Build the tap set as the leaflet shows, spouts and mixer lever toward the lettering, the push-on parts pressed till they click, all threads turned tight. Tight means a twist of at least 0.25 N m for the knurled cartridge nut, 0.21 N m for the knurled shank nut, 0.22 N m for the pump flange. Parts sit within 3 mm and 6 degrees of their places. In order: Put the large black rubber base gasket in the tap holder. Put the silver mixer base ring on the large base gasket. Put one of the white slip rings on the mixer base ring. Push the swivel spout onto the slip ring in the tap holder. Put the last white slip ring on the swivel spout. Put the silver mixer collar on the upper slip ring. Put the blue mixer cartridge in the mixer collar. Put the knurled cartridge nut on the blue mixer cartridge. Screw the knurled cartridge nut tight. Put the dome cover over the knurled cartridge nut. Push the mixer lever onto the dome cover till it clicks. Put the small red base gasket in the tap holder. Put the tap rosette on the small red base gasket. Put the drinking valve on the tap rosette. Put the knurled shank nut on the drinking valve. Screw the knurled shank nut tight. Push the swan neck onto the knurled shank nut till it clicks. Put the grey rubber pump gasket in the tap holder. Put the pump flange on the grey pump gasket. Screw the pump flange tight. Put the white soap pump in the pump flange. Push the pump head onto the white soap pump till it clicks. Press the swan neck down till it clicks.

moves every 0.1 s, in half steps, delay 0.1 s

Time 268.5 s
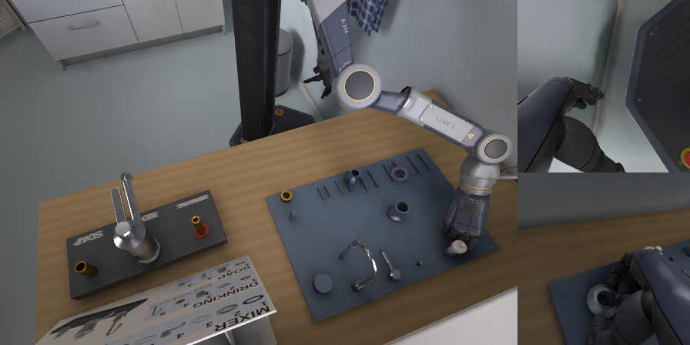C560 R625676301530594484453500412022t517521606i517572607m506544571r491541564l479539557e552615365 L571768522456587520421451536096t515512623i521394624m504394625r487393622l472396602e543641532

Rm500500497r499500497l501501497
Rt500505499i500496499m500500497
Rt500503499m500500497r500500497l500500498
Rm500500497r500501497l500500498
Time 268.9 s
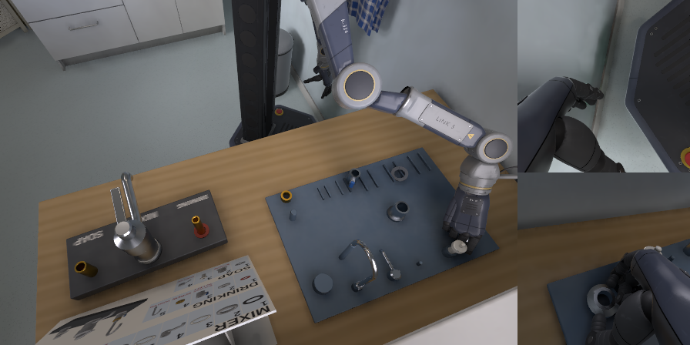C560 R625676301530594484453500412022t517521606i517572607m506544568r490541560l479540555e551615365 L571768522456587520421451536096t515512623i521394624m504394625r487393622l472396602e543641532

hold
Rm500501498l500501499
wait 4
R500498500
hold
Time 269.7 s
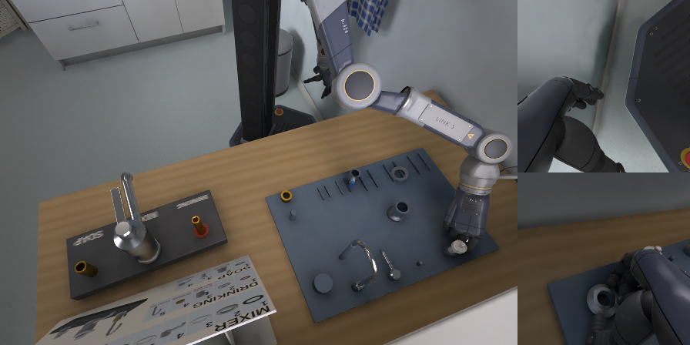C560 R625676301530594484453500412023t517521606i517572607m506545565r490541558l478541553e552615365 L571768522456587520421451536096t515512623i521394624m504394625r487393622l472396602e543641532

hold
R500498502
hold
R500494502
R498466502
R498436500e486486481
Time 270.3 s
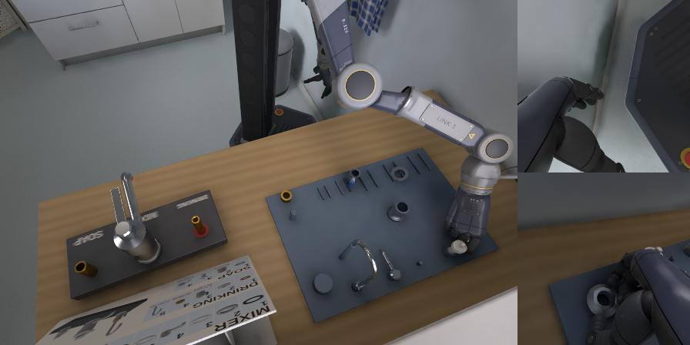C560 R625673301530594484453500412023t517521606i517572607m506545565r490541558l478541553e551615365 L571768522456587520421451536096t515512623i521394624m504394625r487393622l472396602e543641532

R498414500t500504499r500501500e486478477
R498402502i501495499m500500499r500501499l500501499e490474479
R498396502e496470478
R500398502t500505499e500466480
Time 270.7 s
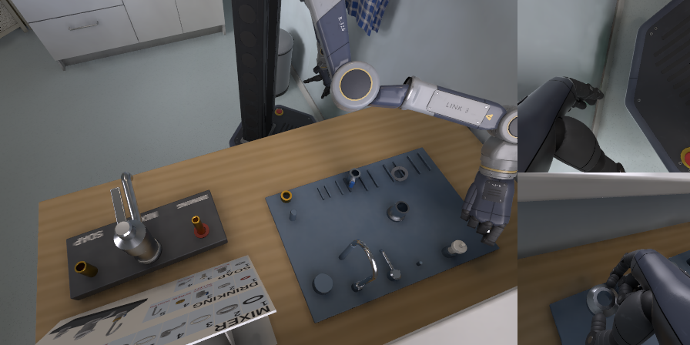C560 R625650301530594484453500412023t517521607i517572607m506545564r490542558l478542552e548609360 L571768522456587520421451536096t515512623i521394624m504394625r487393622l472396602e542641532

R498398502i501494498m500500499r500501499l500500499e504462480
R498400502i500495499e506460481
R498416502t500504499i500496499e509464485
R500436502
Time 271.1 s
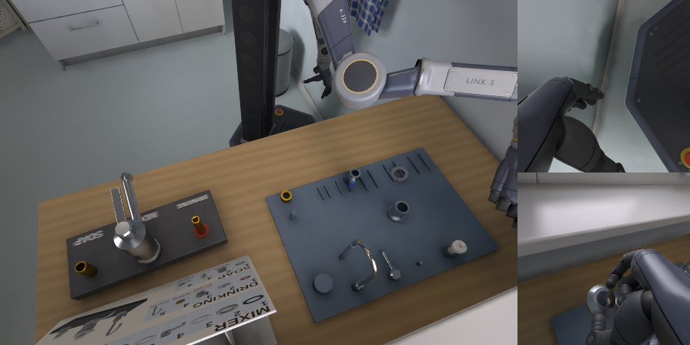C560 R625632301530594484453500412023t517521607i517572608m506545563r490543557l478542551e549601356 L571768522456587520421451536096t515512623i521394624m504394625r487393622l472396602e542641532

R500464502t500503499m500500501r500499500l501500501
Rr500499501
hold
hold
B499500497
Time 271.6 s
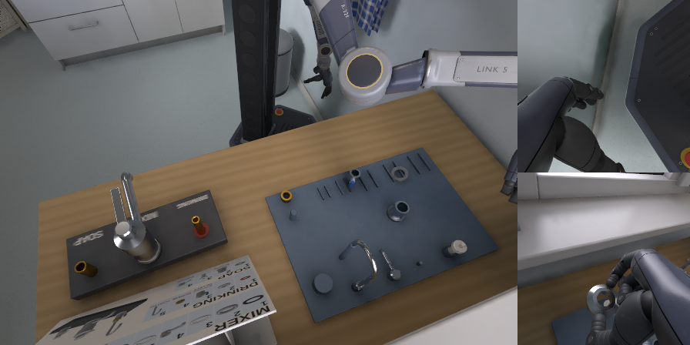C560 R625627301530594484453500412023t517521607i517572608m506545564r490542558l479542552e550599355 L571768522456587520421451536096t515512623i521394624m504394625r487393622l472396602e542641532

B496502487
B492504473
B488506460
B485508448
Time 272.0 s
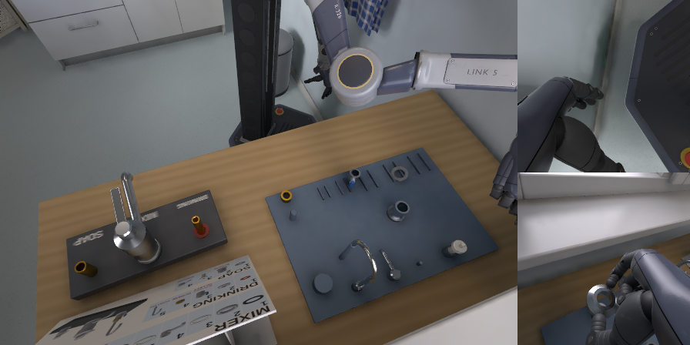C560 R614628298529594483448500415023t517521607i517572608m506545564r490542558l479542552e538599356 L572768521457587523423451541096t515512623i521394624m504394625r487393622l472396602e544641534

R496496502 B482510439
B480511433
B480511430
B480512429
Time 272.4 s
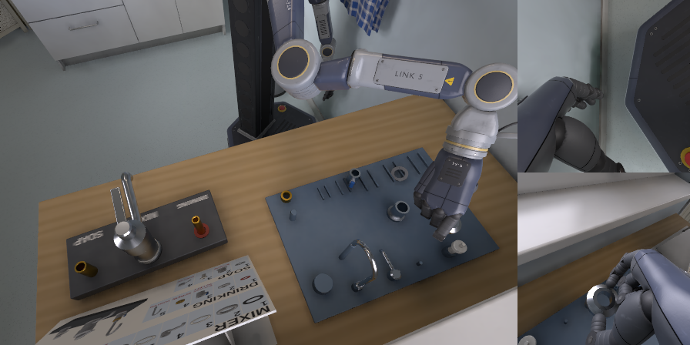C560 R572628292525594477432500426023t517521607i517572608m506545564r490542558l479542552e508599365 L574768520462587531432451555096t515512623i521394624m504394625r487393622l472396602e550641537

B480511431
B481510436
B484509445
B487507456
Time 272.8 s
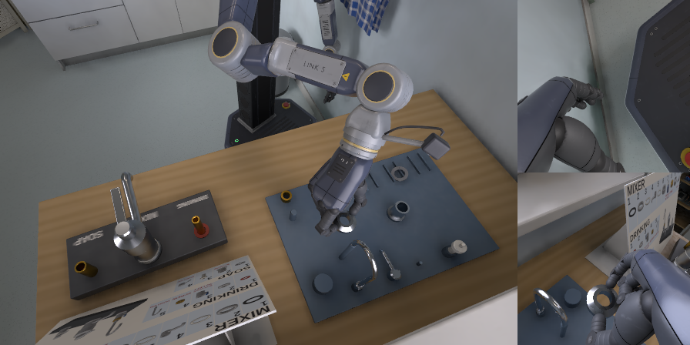C560 R528627295520594473419500442023t517521607i517572608m506545564r490542558l479542552e481599378 L577768517469587538445451568096t515512623i521394624m504394625r487393622l472396602e557641539

B491505468
B495503481
hold
hold
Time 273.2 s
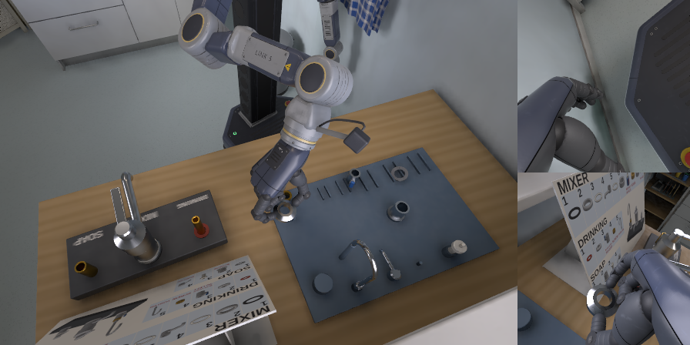C560 R510627299518594471414500449023t517521607i517572608m506545564r490542558l479542552e473599384 L578768516473587540451451572096t515512623i521394624m504394625r487393622l472396602e559641539

hold
hold
hold
R473504509500502500500
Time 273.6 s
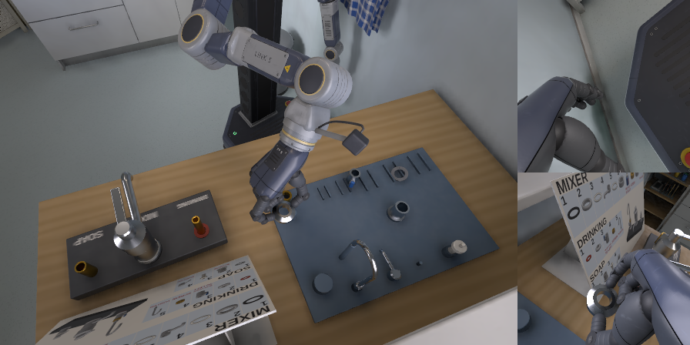C560 R511627299517594471414500449023t517521607i517572608m506545564r490542558l479542552e473599384 L578768516473587540451451572096t515512623i521394624m504394625r487393622l472396602e559641539

R445514509500506500500
R415522512500510500500
R397524516500512500500
R389526518500512500500e435528536
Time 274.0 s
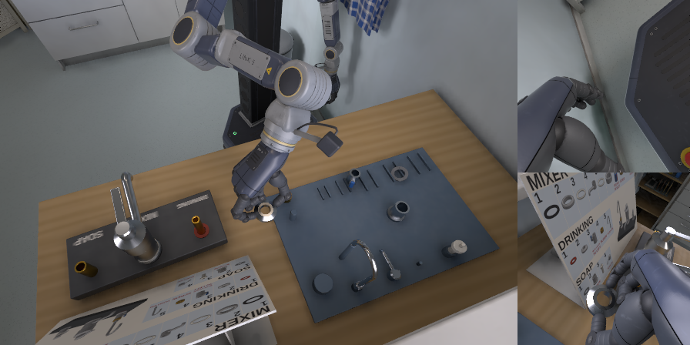C560 R496631301516594470412500453023t517521607i517572608m506545564r490542558l479542552e463605389 L578768516473587540451451572096t515512623i521394624m504394625r487393622l472396602e559641539

R389528518498512500500e437524540
R393532518498512500500e446526541
R405538515500510500500e458526540
R439542510500506500500e477522528
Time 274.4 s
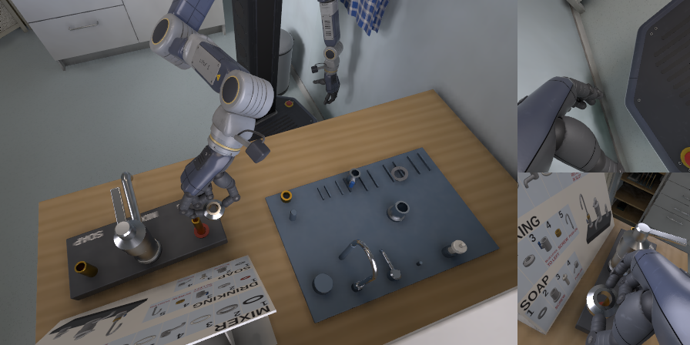C560 R472639304513594468408500462023t517521607i517572608m506545564r490542558l479542552e451611398 L578768516473587540451451572096t515512623i521394624m504394625r487393622l472396602e559641539

R474542506
R494526505t501504499m500500501
R498506504
hold
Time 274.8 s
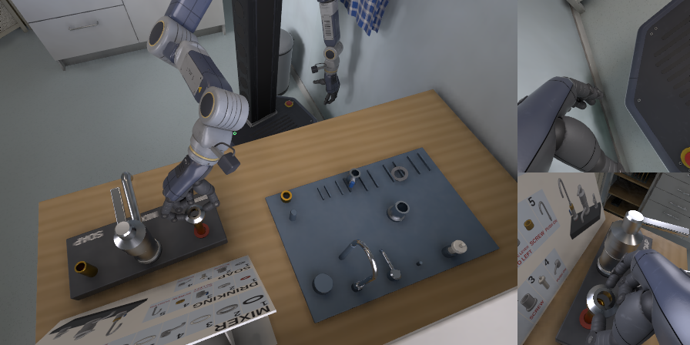C560 R466646305513594468407500463023t517521607i517572608m506545565r490542558l479542552e450613401 L578768516473587540451451572096t515512623i521394624m504394625r487393622l472396602e559641539

hold
hold
hold
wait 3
R498508500500502500500
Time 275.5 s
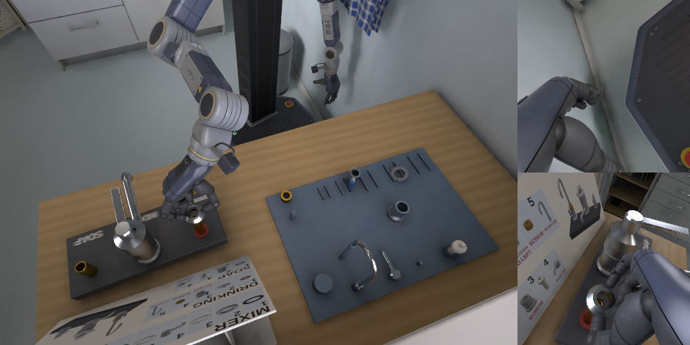C560 R466646305513594468407500463023t517521607i517572608m506545565r490542558l479542552e450613401 L578768516473587540451451572096t515512623i521394624m504394625r487393622l472396602e559641539

R498520500
R500520500
R500514502
R500512502
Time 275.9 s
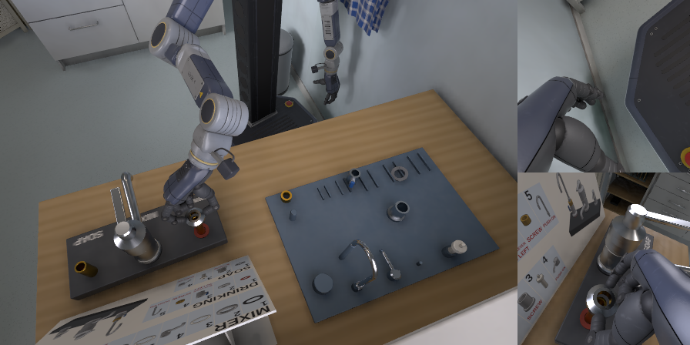C560 R466650305512594468407500464023t517521607i517572608m506545565r490542558l479542552e451615401 L578768516473587540451451572096t515512623i521394624m504394625r487393622l472396602e559641539

R500510504
R500504504
hold
hold
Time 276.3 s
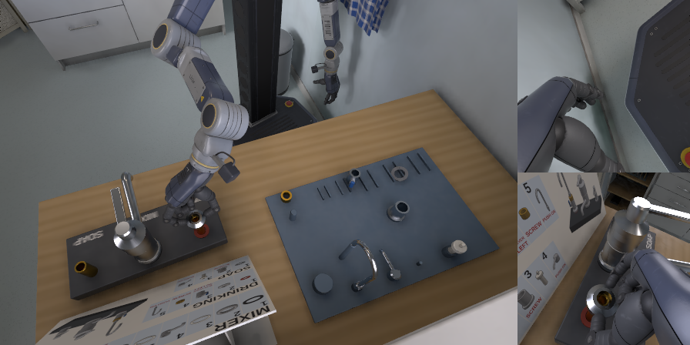C560 R466652305512594468407500464023t517521607i517572608m506545565r490542558l479542552e451615402 L578768516473587540451451572096t515512623i521394624m504394625r487393622l472396602e559641539

R500516502
R500536502
R502546502
R500544502e505508506
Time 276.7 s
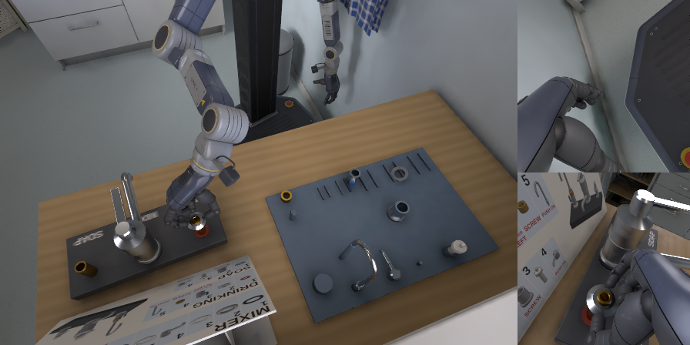C560 R466658305512594468407500464023t517521607i517572608m506545565r490542558l479542552e453618403 L578768516473587540451451572096t515512623i521394624m504394625r487393622l472396602e559641539

R500538504
R500532504
R500518504
hold
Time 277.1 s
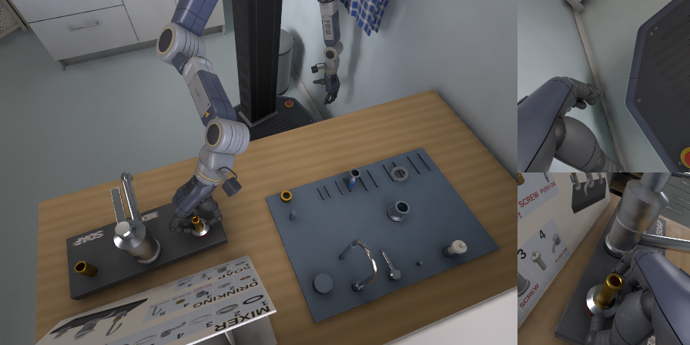C560 R466666305512594468407500464023t517521607i517572608m506545565r490542558l479542552e454619404 L578768516473587540451451572096t515512623i521394624m504394625r487393622l472396602e559641539

hold
hold
Rt500502499i500498499
Rt499500500i500499500
Rt500498500i500501500
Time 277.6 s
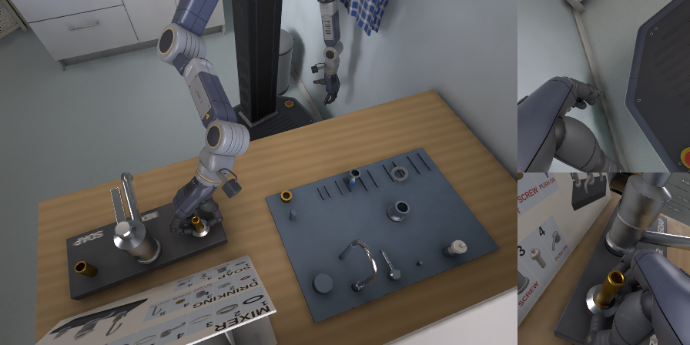C560 R466666305512594468407500464023t517521607i517572608m506545565r490542558l479542552e453619404 L578768516473587540451451572096t515512623i521394624m504394625r487393622l472396602e559641539

Rt499497500i500503500
Rt499495501i499504500
Rt499495502i499506501m500499502r500500502l500499502
Rm500499505r500500503l500498504
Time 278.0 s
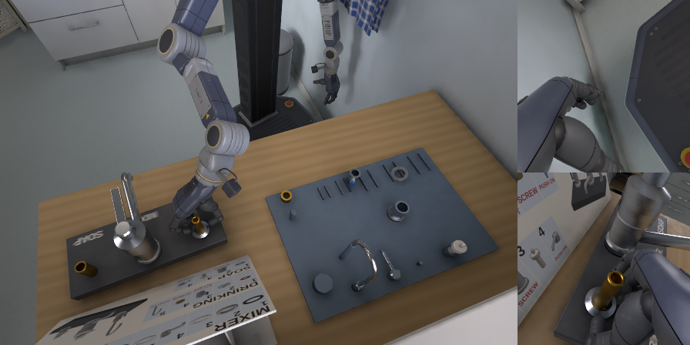C560 R466666305512594468407500464029t516517607i516576608m506545565r490542558l479541552e453619404 L578768516473587540451451572096t515512623i521394624m504394625r487393622l472396602e559641539

Rm500500506r500500504l500500503
Rm500500506r499500503l500500503
Rl500500502
Rr500500502
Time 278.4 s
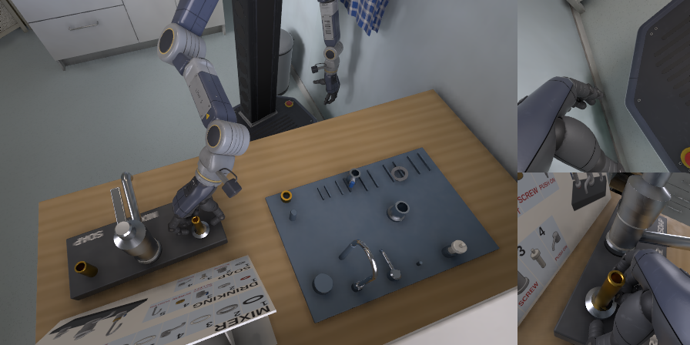C560 R466666305512594468407500464032t516514609i516579609m506544573r490542562l478540557e453619404 L578768516473587540451451572096t515512623i521394624m504394625r487393622l472396602e559641539

Rm500500501l500500501
R500484502r500500502l500500501
R500462502r500499501
R500438502r500499501
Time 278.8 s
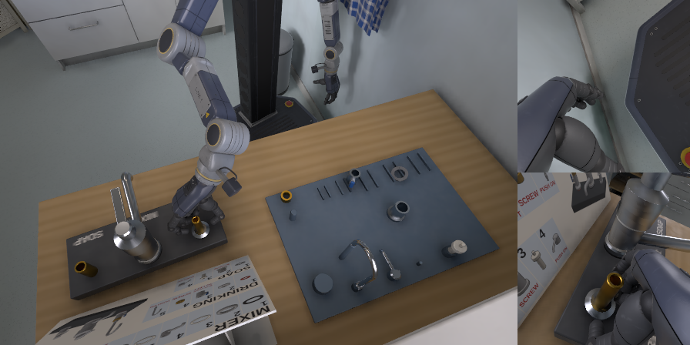C560 R466662305512594468407500464032t516514609i516579609m506544574r490542564l478540558e453618403 L578768516473587540451451572096t515512623i521394624m504394625r487393622l472396602e559641539

R500422502r500499501l501500501e487474485
R500426502e487472485
R500440502r500499501l501499501e491478487
R500462502
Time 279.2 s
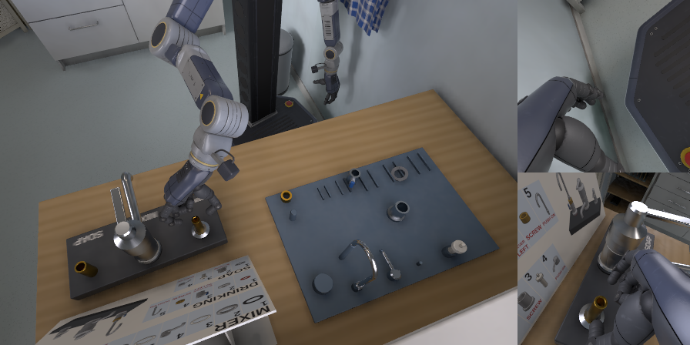C560 R466647305512594468407500464032t516514609i516579609m506544574r490541566l479540559e450613401 L578768516473587540451451572096t515512623i521394624m504394625r487393622l472396602e559641539

R500482502
hold
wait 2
Ri500501502m500500501
Rt501496507i501507510m499501512
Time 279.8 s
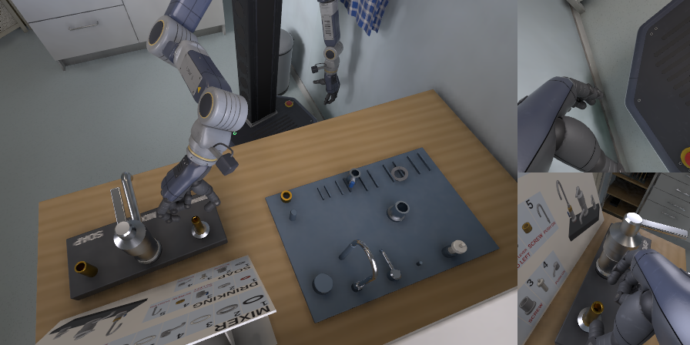C560 R466645305512594468407500464033t516514609i516580609m506544574r490540566l479539559e450613400 L578768516473587540451451572096t515512623i521394624m504394625r487393622l472396602e559641539

Rt501487514i502516515m499510532
Rt500479513i506522512m499539546
Rt497479506i505514505m501559536
Rt501487501i503508500m501543518
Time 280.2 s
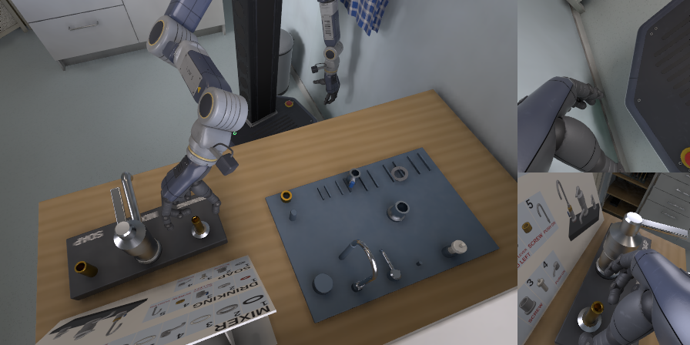C560 R466645305512594468407500464082t516494623i520603625m505579623r490540566l479539559e450613400 L578768516473587540451451572096t515512623i521394624m504394625r487393622l472396602e559641539

Rt500494500i503503500m501524502
Rt500498500m501511500
Rm500507499
Rt499500500
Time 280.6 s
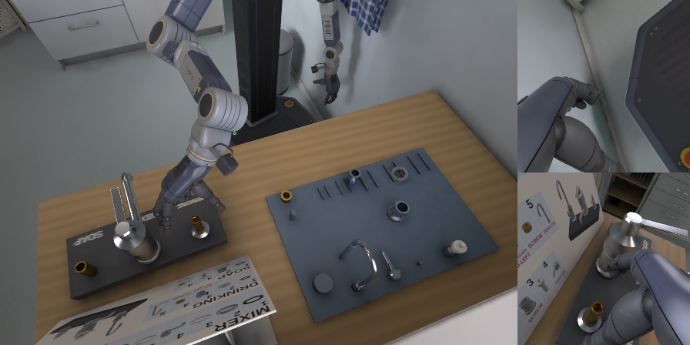C560 R466645305512594468407500464096t516488623i523606624m506605626r490540566l479539559e450613400 L578768516473587540451451572096t515512623i521394624m504394625r487393622l472396602e559641539

R502482504t499508501i500488501m500490499
R504454504t499511501i500484501m500488500
R529440505t500512501i500486501m500487501
R571448507502504500500t500512500i501488500m500487500
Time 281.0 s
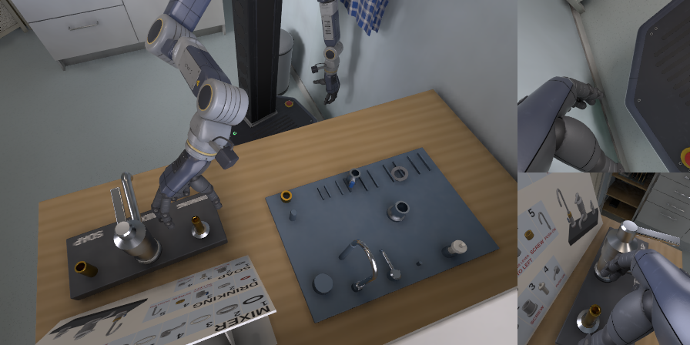C560 R468638305512594468407500464079t515499624i523591625m506594625r490540566l479539559e450610398 L578768516473587540451451572096t515512623i521394624m504394625r487393622l472396602e559641539

R605468510504506502500t500512500i500488500m500488500e554472455
R622486511504506502500t500513500i500489500m500488500
R626494516502508502500t500512500i500495500m500488500
R624496520502508502500t500510500i500495500m500495500
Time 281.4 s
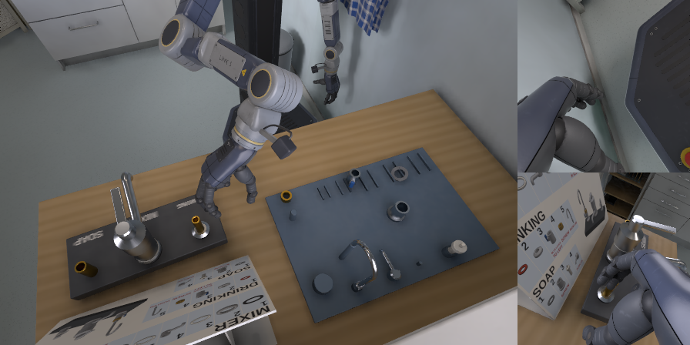C560 R494634307510595470405500469049t515514624i524578626m506578626r490540566l479539559e465606389 L578768516473587540451451572096t515512623i521394624m504394625r487393622l472396602e559641539

R623496529502508502500t500503500i500496500m500496500e588482474
R622496537502508500500t500503500e586480480
R617496545504506500500m500497500
R614496556504506500500t501509498i500495499m500494498r500500498l500500498
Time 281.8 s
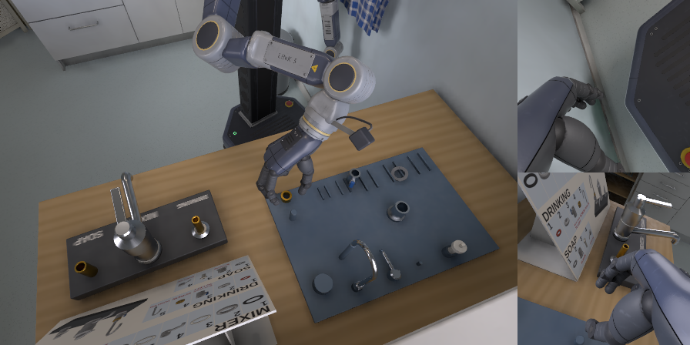C560 R521633314508595471403500474040t515519624i524574626m506574625r490540566l479539559e485602384 L578768516473587540451451572096t515512623i521394624m504394625r487393622l472396602e559641539

R610496564502506500500t500501500i501500500m500499500r500500501l500500501
R605496572502506502500i500501500m500502500r500500501l500500501e581490508
R595496571504506502500m500503501r500500501e564464500
R582498563504504500500e549438489
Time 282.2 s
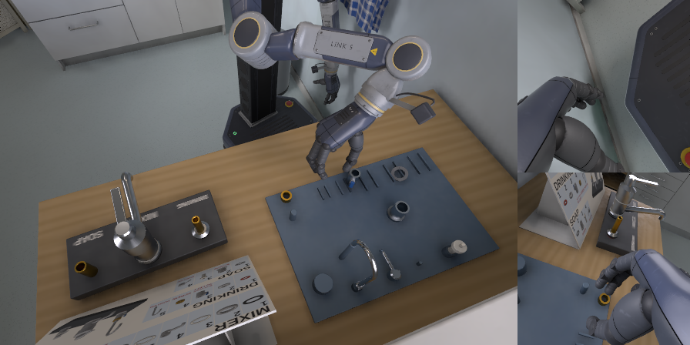C560 R545633329505596473402499479038t515520624i524573625m506574625r490540566l479539560e502599385 L578769516473587540451451572096t515512623i521394624m504394625r487393622l472396602e559641539

R570498556502504500500e545436492
R563518550502506500500e551462507
R557546547504504500500e554494519
R539568530
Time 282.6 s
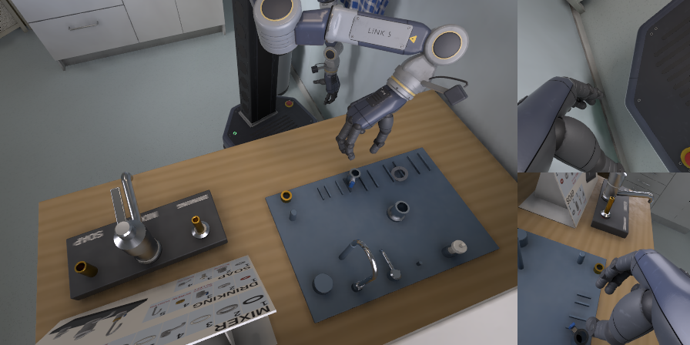C560 R560638340504596474401499483039t515520624i524574625m506574625r490540566l479539560e513591386 L578768516473587540451451572096t515512623i521394624m504394625r487393622l472396602e559641539

R513580513
R498578502
R496564500500500498500
R498538502
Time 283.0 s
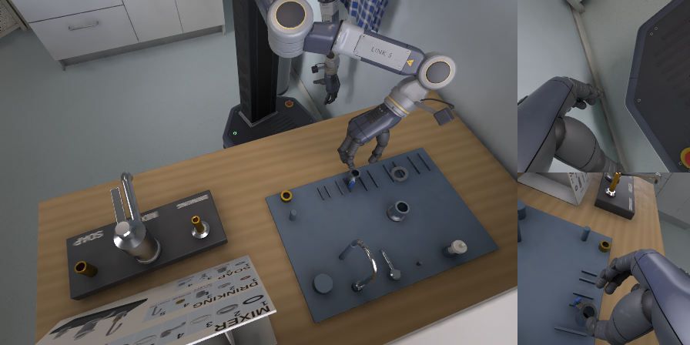C560 R561655342504597475401500483039t515520624i524574625m506574625r490540566l479539560e516598390 L578768516473587540451451572096t515512623i521394624m504394625r487393622l472396602e559641539

R500512502
hold
hold
hold
hold
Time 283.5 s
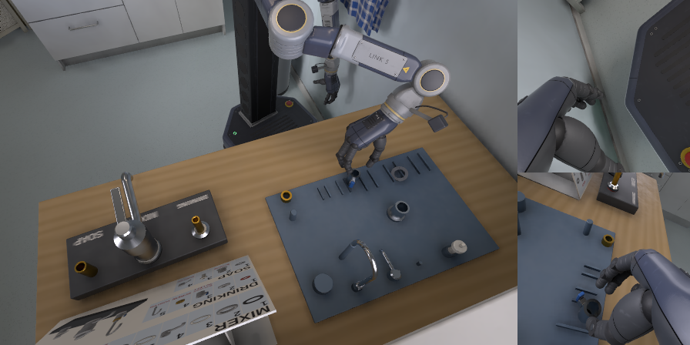C560 R562656342504597474401500483039t515520624i524574625m506574625r490540566l479539560e517599390 L578768516473587540451451572096t515512623i521394624m504394625r487393622l472396602e559641539

R496500500
hold
hold
R498520500500498500500
R498538500500496500500
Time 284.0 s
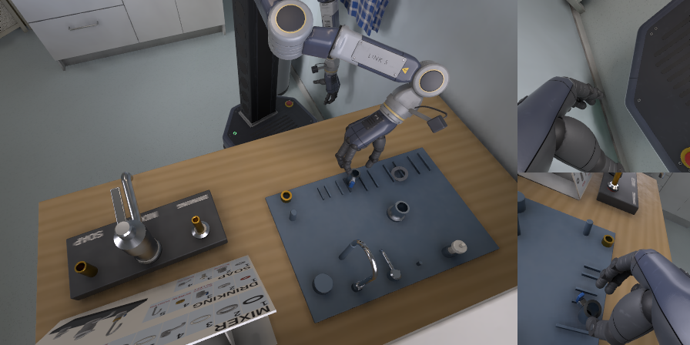C560 R561657341505597474402500483039t515520624i524574625m506574625r490540566l479539560e517599391 L578768516473587540451451572096t515512623i521394624m504394625r487393622l472396602e559641539

R500540502
R500530502
R498516502
hold
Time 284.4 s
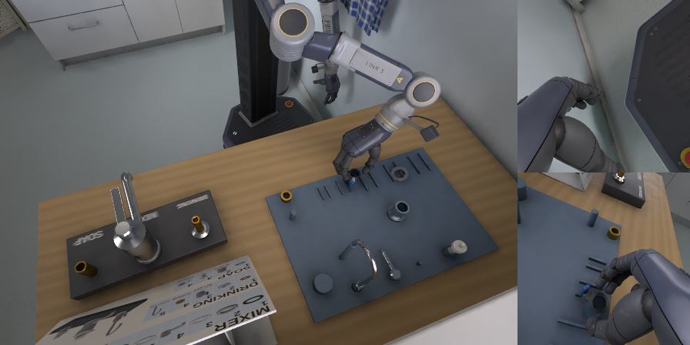C560 R562665341505597475402500481039t515520624i524574625m506574625r490540566l479539560e518602393 L578768516473587540451451572096t515512623i521394624m504394625r487393622l472396602e559641539

hold
Rt500505500i500496500m500496500
Rt500506500i500495500m500495500
Ri500495500m500495500
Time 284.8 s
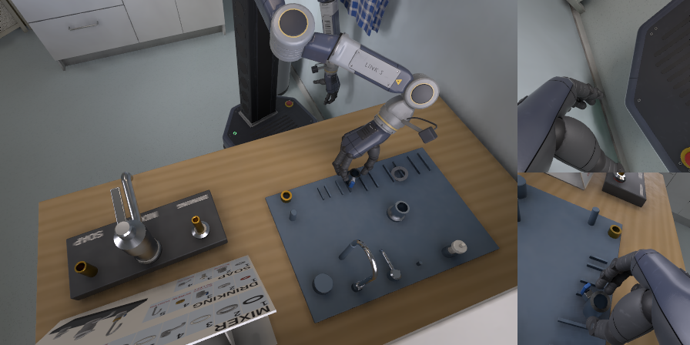C560 R561665341505597475402500481030t515525624i524570625m506570625r490540566l479539560e518602393 L578768516473587540451451572096t515512623i521394624m504394625r487393622l472396602e559641539

Rt500505500i500495500m500495500
Rt500504500i500495500m500495500
Rt500504500i500495500m500495500
Rt500499500i500497500m500495500
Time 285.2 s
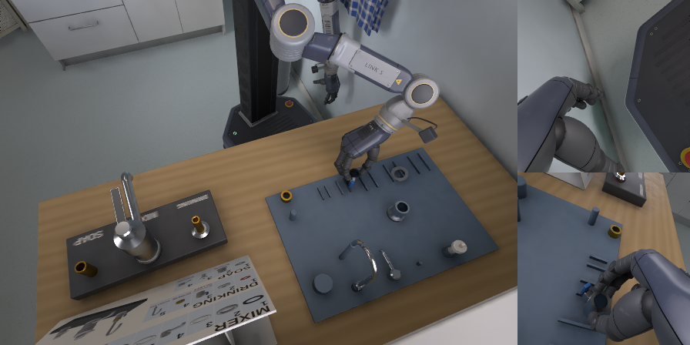C560 R561665341505597475402500481023t515527625i524565626m506565626r490540566l479539560e518602393 L578768516473587540451451572096t515512623i521394624m504394625r487393622l472396602e559641539

Rt500505499i500498499m500498499
Rt501514496i499495498m500496497r500500498l500500498
Rt502522493i499492497m500493496r500500497l501500497
Rt502522493i498490497m500491496r500500497
Rm500490496r500500497l501501497
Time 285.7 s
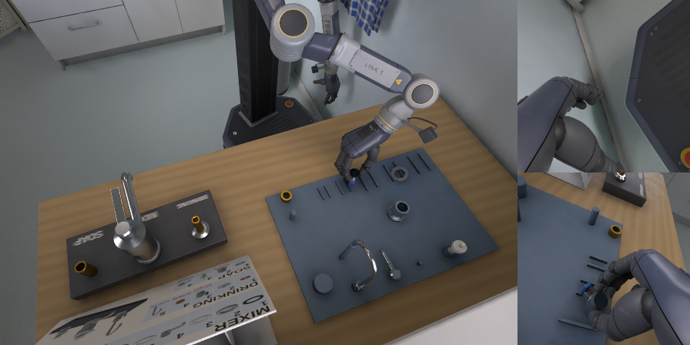C560 R561665341505597475402500481020t515530624i524565625m506565625r490540564l479539557e518602393 L578768516472587540451451572096t515512623i521394624m504394625r487393622l472396602e559641539

Ri498489497r500500497
Rr500500497l500500498
Rr500500497l500500498
hold
Rr500501497l500501498
